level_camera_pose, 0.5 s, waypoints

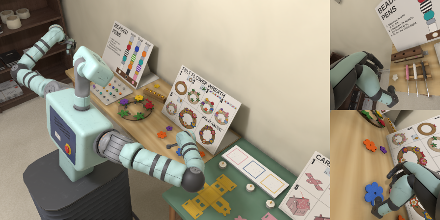R 78 1223 1090, 0 100 3, 0 -3 100, 33, tips 13 8 92, 13 71 93, 5 37 62. L -555 1027 1677, 0 100 0, -23 0 -97, 31, tips 13 -10 91, 13 -69 92, 5 -36 63. Base. Camera 1253, 0 66 75, 100 0 0
R519806523500600503500497600033t500500500i500500500m500500500 L361757669500600500477500403031t500500500i500500500m500500500 B500500500

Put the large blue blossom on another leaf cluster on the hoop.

R520808522500600503495497600033m500500499 Lt500499500i500501500
